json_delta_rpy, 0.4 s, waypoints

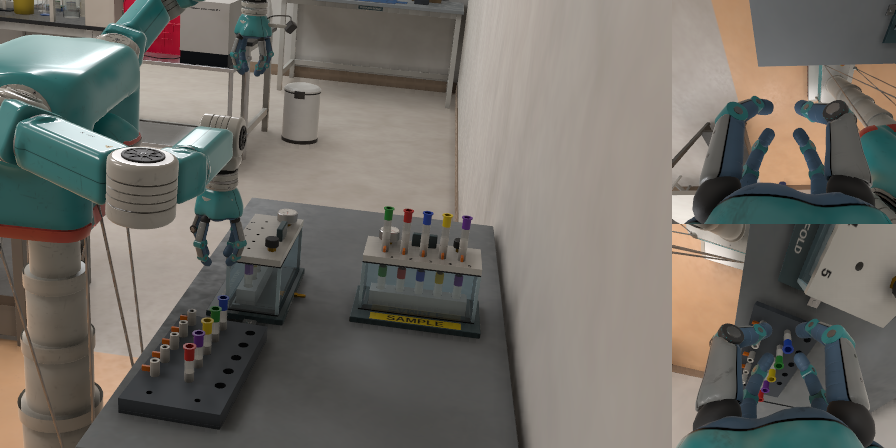R 353 -186 964, 0 0 -100, 87 -50 0, 39, tips 0 -27 123, 26 0 123, 0 26 123, -26 0 123. L 321 439 1169, -1 0 -100, 62 -78 0, 36, tips 0 25 123, 25 0 123, 0 -25 123, -25 0 123. Base. Camera 564 -1541 1555, -1 93 -36, 100 4 8

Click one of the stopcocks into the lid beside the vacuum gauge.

{"right": {"position": {"x": -19.6, "y": -20.2, "z": -15.4}, "rotation": {"roll": 0.0, "pitch": -0.1, "yaw": 35.7}, "thumb": {"thumb_x": 0.0, "thumb_y": -0.7, "thumb_z": -0.8}, "index": {"index_x": 0.7, "index_y": 0.0, "index_z": -0.7}, "middle": {"middle_x": 0.0, "middle_y": -0.5, "middle_z": -0.1}, "ring": {"ring_x": -0.1, "ring_y": 0.0, "ring_z": 0.0}}, "left": {"position": {"x": 0.1, "y": 0.0, "z": 0.0}, "thumb": {"thumb_x": 0.0, "thumb_y": -0.2, "thumb_z": 0.0}, "index": {"index_x": -0.1, "index_y": 0.0, "index_z": 0.0}, "middle": {"middle_x": 0.0, "middle_y": 0.3, "middle_z": -0.1}, "ring": {"ring_x": 0.1, "ring_y": 0.0, "ring_z": 0.0}}, "base": {"forward": -0.2, "left": 0.0, "turn_left": 0.0}}
